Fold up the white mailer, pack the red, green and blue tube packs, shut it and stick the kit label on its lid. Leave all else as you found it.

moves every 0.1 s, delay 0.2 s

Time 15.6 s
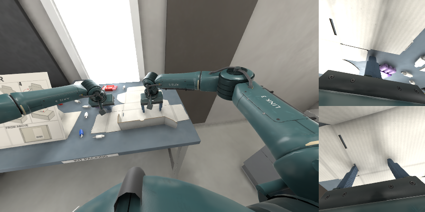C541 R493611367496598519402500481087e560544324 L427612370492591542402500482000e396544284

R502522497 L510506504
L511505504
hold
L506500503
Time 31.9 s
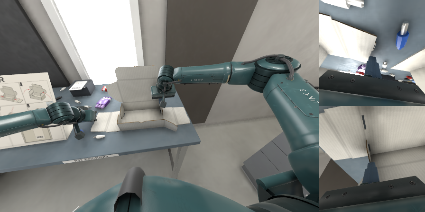C541 R506595368491591542402499481000e579535320 L415610347492580560401499488000e376544258

L514487504e503491505
L513490504
hold
hold
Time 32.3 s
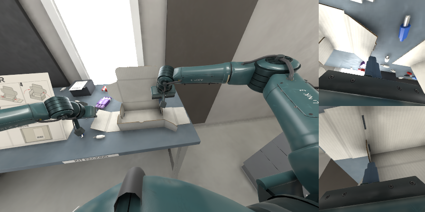C541 R506596368491591542402499481000e579535320 L417603348491580560401498488000e376541259

L504504503
L494511502
L484519500
L486523500
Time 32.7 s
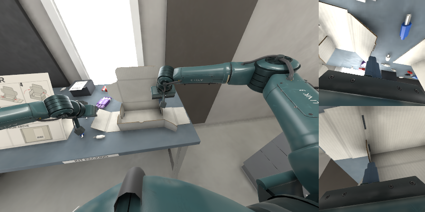C541 R506596368491590542402499481000e579535320 L417603348492580560401499488000e376540259

L493522501
L504515502
L512504503
L512494503
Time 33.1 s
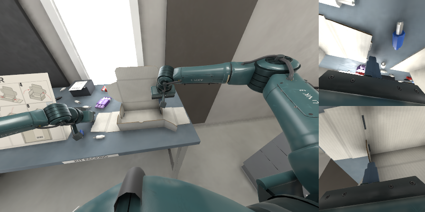C541 R506596368491591542402499481000e579535320 L413612347493580560401500489000e375544256

L510489503
L512487503
R503527496 L514487504
L516488504
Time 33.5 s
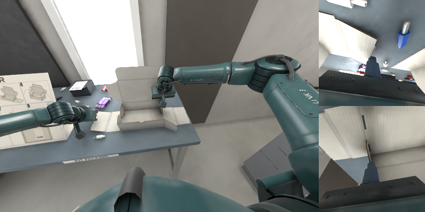C541 R506596368491591542402499481000e579535320 L416609348492580560401499488000e376543258

L518490504
L519490504
L520489505499501498513
L518486504499501499500
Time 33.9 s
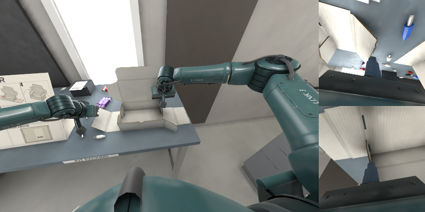C541 R506596368491590542402499481000e579535320 L420602348491580560401499488000e377541260

L516483504500501499525
L516480504
L518481504500500500520e507488510
L520484505e509489513
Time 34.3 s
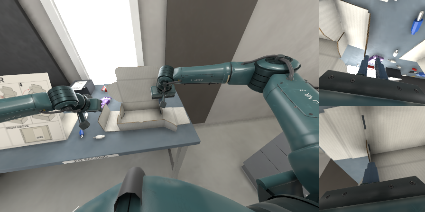C541 R506596368491590542402499481000e579535320 L427594349493580560401500489025e378538263

L522488505499500500517e510491514
L523493505
L524496505500500500517
L523500505
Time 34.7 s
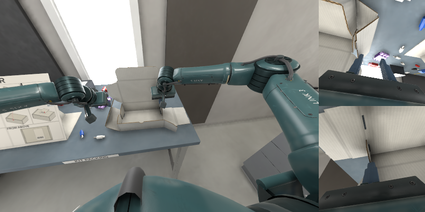C541 R506596368491591542402499481000e579535320 L436588350493580559401499489052e382534268

L523504505500500500518
L522509505
L522513505
L521516505
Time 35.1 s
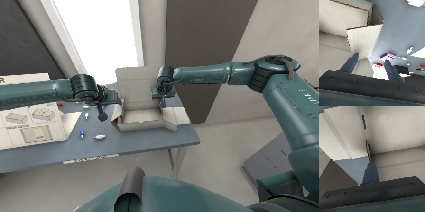C541 R506596368491591542402499481000e579535320 L446587351493580560401499489079e388533275

L520519504
L513521503
L505521502
L501516502
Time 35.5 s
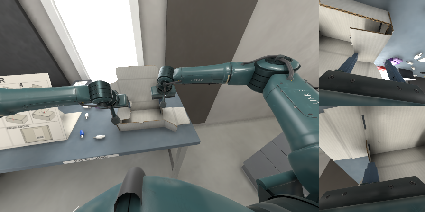C541 R506596368491591542402499481000e579535320 L455593352493580560401500489079e394536282

hold
hold
hold
L500510502499500500486
R503526496 L500516502499500500471
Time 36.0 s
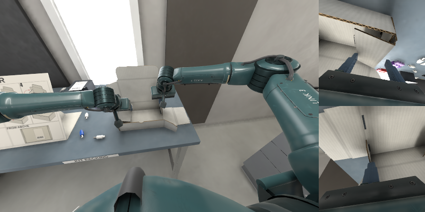C541 R506596368491590542402499481000e579535320 L455598352493579560401500489079e395538283

R502516497 L498519501
R501507498495500498518 L494517501499500501466
R501503498 L492514500
R501501500 L490513500499500501469
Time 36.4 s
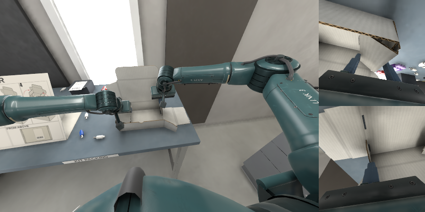C541 R506596367491591541402499481000e579534320 L456602352494580560401500489060e395541283

R500496501 L491511500
R500491499499501500500 L492510499500500500490
R503487492496504499500 L496509499500500500490
R506487485492507498500 L498506500499499500490
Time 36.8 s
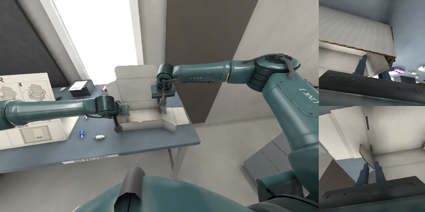C541 R506595367492592538402500481018e578534320 L453606352493580560401500489026e394543281

R504492488494505499500 L499504500499499500490
R501498496 L500503500499500500491
L500503500500500500492
L500502500500500500494
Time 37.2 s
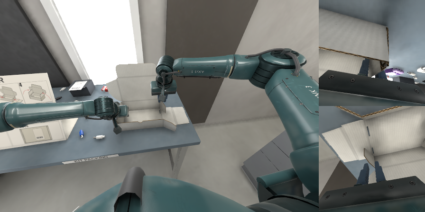C541 R507590362496595531401500488018e579531319 L452608352493580560401500489016e394543281

L500502500500500500495
hold
hold
hold
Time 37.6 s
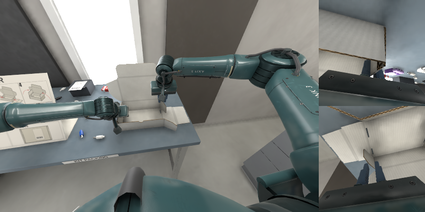C541 R507590362496595531401500488018e579531319 L452608351493580560401500489009e394544281

R500501500500501500500
R501500499
hold
hold
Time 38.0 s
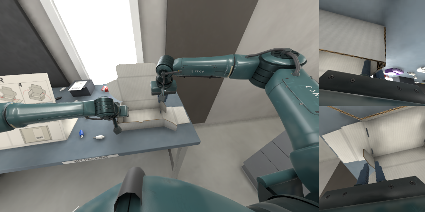C541 R507590362496595531401500489018e579531319 L452608351493580560401500489008e394544281

hold
R502501480495500499497 L501506500500500500509
R503502459489500499496 L501511500
R504502451487500499500 L500515499
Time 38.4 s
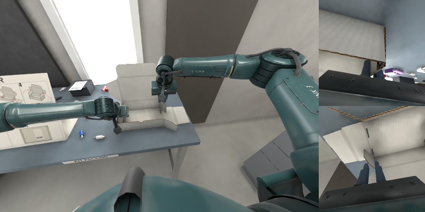C542 R508590360497595530401500489018e579531319 L452608351493580560401499489008e394544281

R504503452487500498497 L500519499498501499509
R504503452487500498500 L500521499
R505505455487500498497e506500498 L500524500
R506516466490500499500e507504498 L500527500
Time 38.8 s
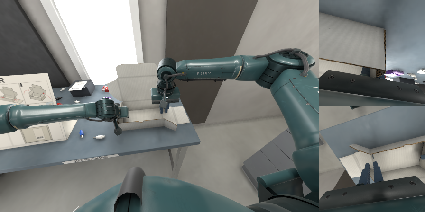C541 R509590339499599512401500488011e582531318 L452610352493580560401500489010e394545282

R507525479494500500497 L500530500e502512501
R505519491
L499529501
R499502503
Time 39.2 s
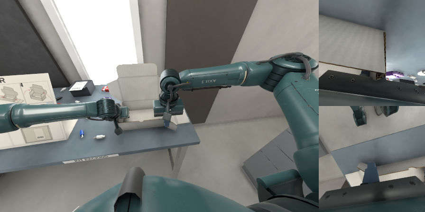C541 R512597326499600501401499489000e585533318 L452611352493581558401500489010e394545283

hold
hold
hold
hold
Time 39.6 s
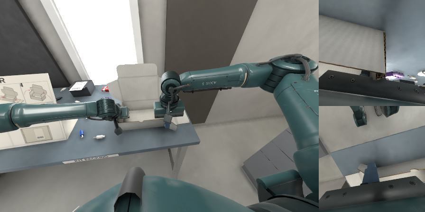C541 R512598326499600501401499489000e585534318 L452611352493582557401500489010e394544283

R499501504
R498502505
hold
hold
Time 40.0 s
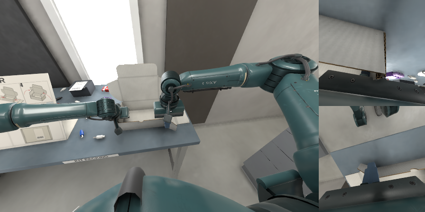C541 R512598326499600501401499489000e585534318 L452611352493582557401500489010e394544283

hold
hold
L499528502503501501509
hold
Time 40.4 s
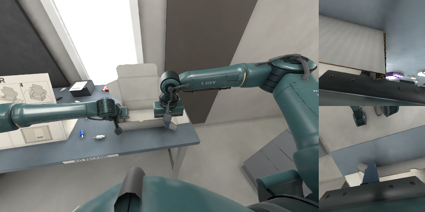C541 R512598326499600501401499489000e585534318 L452611352493582557401500489010e394544283

hold
L499528502504500500500
hold
hold
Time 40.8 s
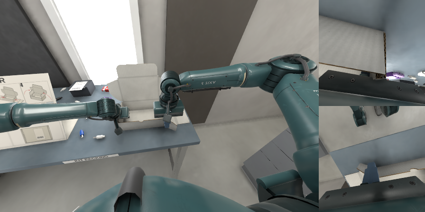C541 R512598326499600501401499489000e585534318 L452611352493582557401500489010e395544283

hold
hold
hold
hold
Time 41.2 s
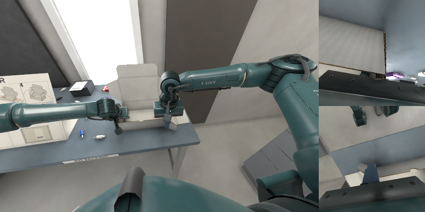C541 R512598326499600501401499489000e585534318 L452611352493582557401500489010e395544283

hold
hold
hold
hold
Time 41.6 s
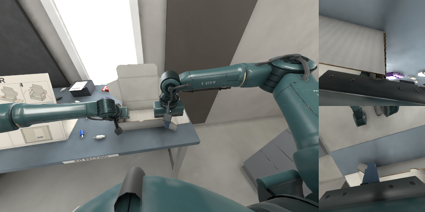C541 R512598326499600501401499489000e585534318 L452611352493582557401500489010e394544283

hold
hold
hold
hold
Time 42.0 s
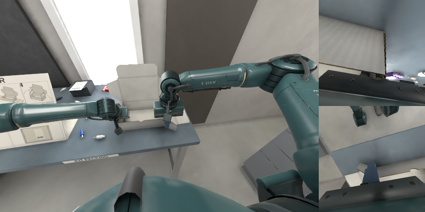C541 R512598326499600501401499489000e585534318 L452611352493582557401500489010e395544283

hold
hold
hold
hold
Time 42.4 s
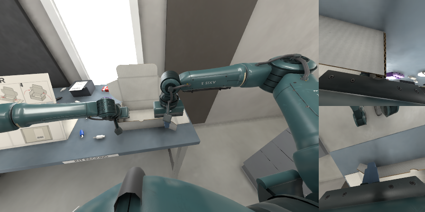C541 R512598326499600501401499489000e585534318 L452611352493582557401500489010e394544283

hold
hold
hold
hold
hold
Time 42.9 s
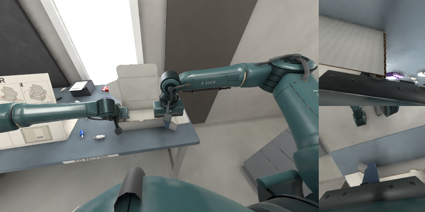C541 R512598326499600501401499489000e585534318 L452611352493582557401500488010e394544283

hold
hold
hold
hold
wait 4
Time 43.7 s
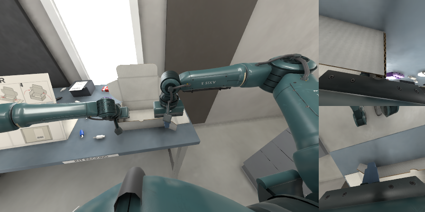C541 R512598326499600501401499489000e585534318 L452611352493582557401500488010e395544283

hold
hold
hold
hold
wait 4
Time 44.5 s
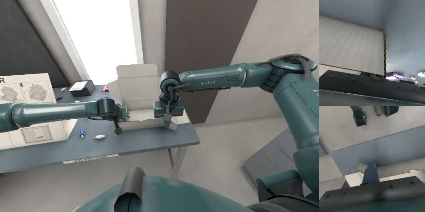C541 R512598326499600501401499489000e585534318 L452611352493582557401500489010e395544283

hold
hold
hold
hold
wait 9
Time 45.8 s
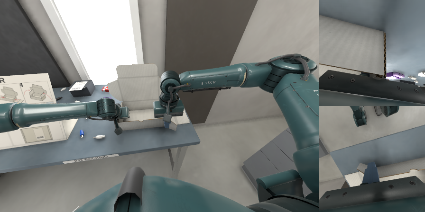C541 R512598326499600501401499489000e585534318 L452611352494582557401500489010e394544283

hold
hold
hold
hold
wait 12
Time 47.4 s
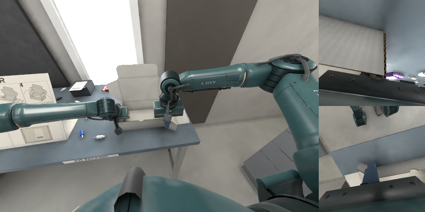C541 R512598326499600501401499489000e585534318 L452611352494582557401500489010e394544283

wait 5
R502507505 L497521500504500501490
R505513508 L495516499
R513513510 L495515499
R519508513
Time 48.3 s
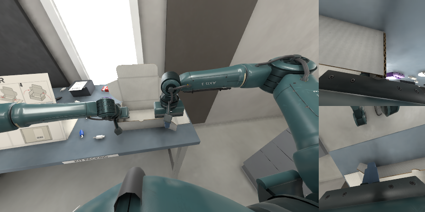C541 R513599327499600500401499489000e585534318 L452611351494582557401500489010e394544282

R518505520 L496515500
R513503525500500499500
R506502525
R501501523
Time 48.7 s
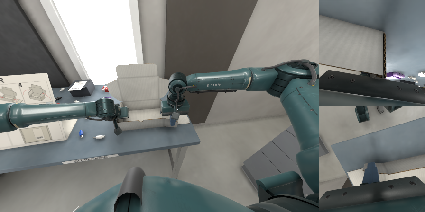C541 R520602334499600500401499489000e591536315 L452611351494582557401500489009e394544282

R494501522
R488501521
R482501519
R478501515500500501500
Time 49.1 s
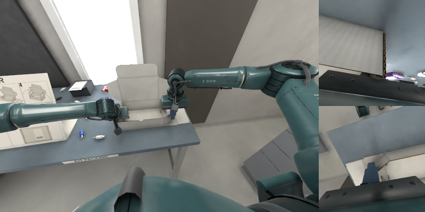C541 R519602343500600500401500489000e589537316 L452611351493582557401500488009e394544282

R477502510499500505500
R478502505499500509500
R479501499499500511500
R480501495499500511500
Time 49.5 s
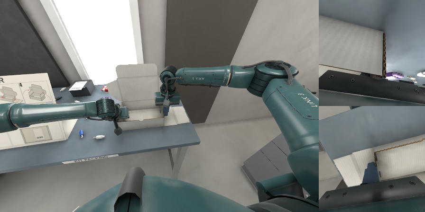C541 R511602349495600499401495489000e581538320 L452611351493582557401500488009e394544282

R483501492499500509500
R485501489499500506500
R488501487
R490501486e499496500
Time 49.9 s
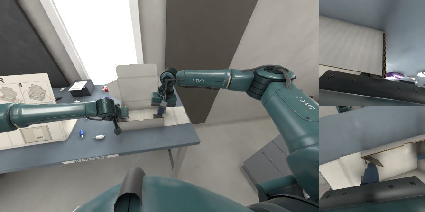C541 R503602346481598498403481488000e581541319 L452611351494582557401500489009e394544282

R494501488
R497501490
R498501495
R499498499
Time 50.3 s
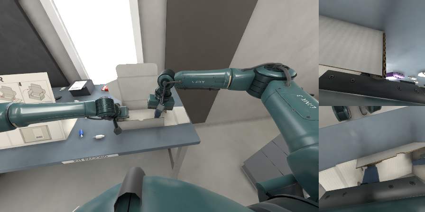C541 R500601340480598498403479488000e581540319 L452611351494582557401500489009e394544282

R502484508501500499500
R507471517503500498500 L495514500
R516475519507501494500 L495510500
R524487517512501490500 L494506500
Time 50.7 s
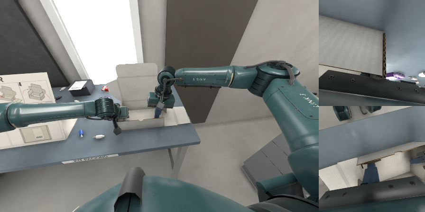C541 R500596341480598500403480488000e581538319 L452611351495582557401501490009e394544281

R528494516515501489500 L486506499
R531498516515501491500 L479507498
R536506518516501496500 L485511499
R541513521517501500500 L494515500
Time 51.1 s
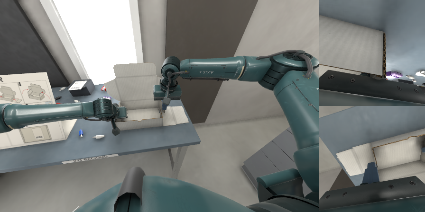C541 R511590348494598518401496488000e584532317 L449610350493581558401500488009e393544280

R544517522517500502500e542508478 L497515501
R545517522518500502500 L497515501
R545517522518500502500
R542516521516500501500
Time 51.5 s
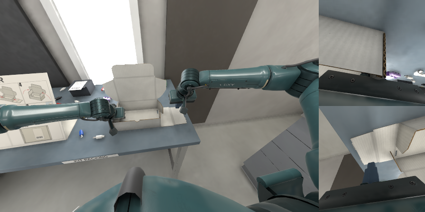C541 R530596357494590543401499488000e599534310 L448611350494582557401500489009e391544279

R525510513510500501500
hold
hold
R499501501500500499500
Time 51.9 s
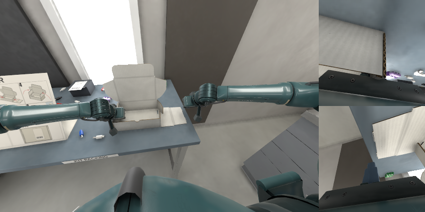C541 R544601363492580560401499488000e613539300 L447611350494582557401500489009e391544279

hold
hold
hold
hold
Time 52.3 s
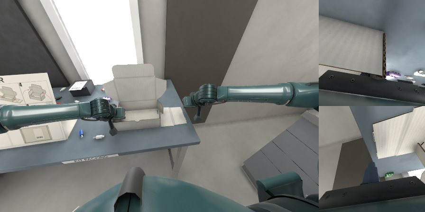C541 R544601363493580560401500488000e613540300 L448611350494582557401500489009e391544279

R500501501
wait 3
R479502503
R457503506
R448504507499501500500
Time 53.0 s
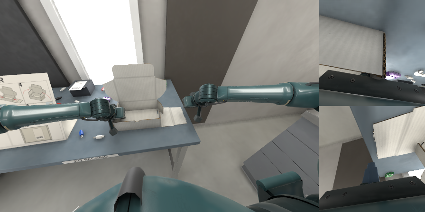C541 R544601363493580560401500488000e613540300 L448611350494582557401500489009e391544279

R450504506e457500529
R452505505e456500525
R454504503
R461502496
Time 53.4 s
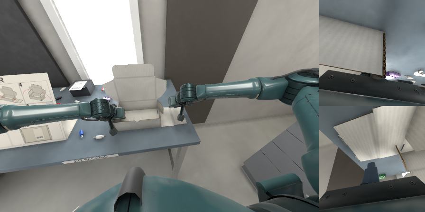C541 R524602366493580559401500489000e597540313 L448611350494582557401500489009e391544279

R471502489
R476501490
R478501494
R479501498
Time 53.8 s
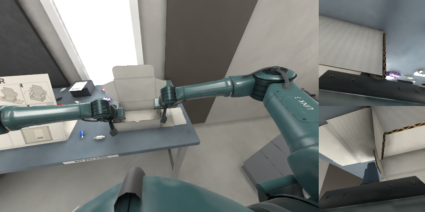C541 R508604364494580560401500489000e582542319 L448612350494582557401500489009e391544279

R480501502
R480501506
R482501510
R485501513
